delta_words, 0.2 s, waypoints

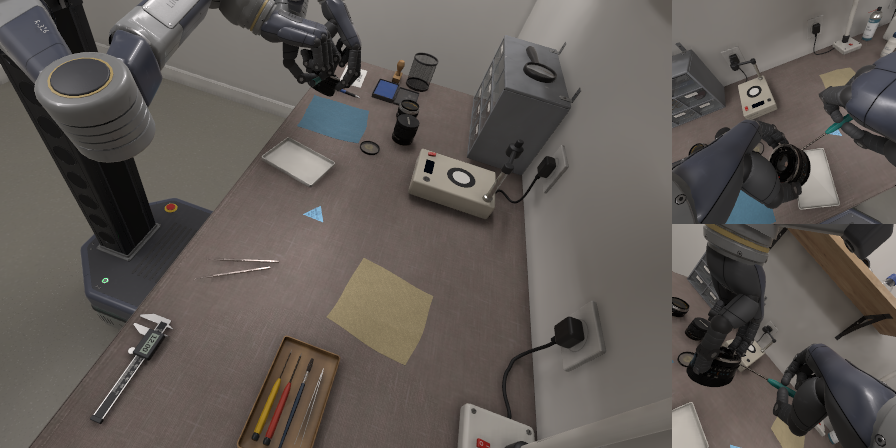R 27 342 638, 42 89 -15, 90 -42 3, 0, tips 18 35 107, 19 54 108, 7 45 64, -10 43 57, -22 42 52. L 38 376 736, -33 91 -27, -92 -25 30, 55, tips 16 -13 124, 24 -83 125, 6 -84 125, -10 -43 55, -22 -42 51. Camera 596, 12 75 65, 99 -16 0

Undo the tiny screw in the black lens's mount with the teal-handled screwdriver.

R right 0t500504498i501495497m500500500r500500500l500500500 L up 1 close 14t502458487i498521497m500521494r500500500l500500500
